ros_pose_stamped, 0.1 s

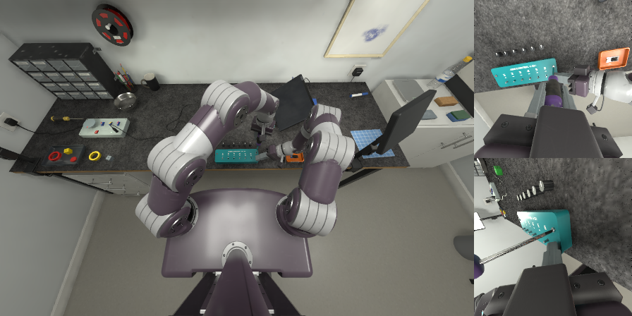R 395 -120 46, -1 81 -59, 2 -59 -81, 0. L 430 -114 200, 0 0 -100, -33 -94 0, 30. Base. Head 0 64. Camera 2 -1 856, 44 0 -90, 0 -100 0
right_pose: {position: {x: 0.3951, y: -0.1197, z: 0.0465}, orientation: {x: -0.891, y: -0.010, z: 0.001, w: 0.453}}
right_gripper: {position: 0.0000}
left_pose: {position: {x: 0.4302, y: -0.1136, z: 0.1998}, orientation: {x: -0.986, y: 0.168, z: -0.001, w: 0.000}}
left_gripper: {position: 0.0298}
base: {forward: 0.0000, left: 0.0000, turn_left: 0.000}
head: {pan: 0.000, tilt: 1.119}

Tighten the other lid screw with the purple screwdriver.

right_pose: {position: {x: 0.3950, y: -0.1190, z: 0.0398}, orientation: {x: -0.896, y: -0.009, z: 0.000, w: 0.445}}
left_pose: {position: {x: 0.4313, y: -0.1149, z: 0.2000}, orientation: {x: -0.998, y: -0.069, z: 0.000, w: 0.001}}
left_gripper: {position: 0.0005}
base: {forward: -0.0001, left: -0.0001, turn_left: 0.000}
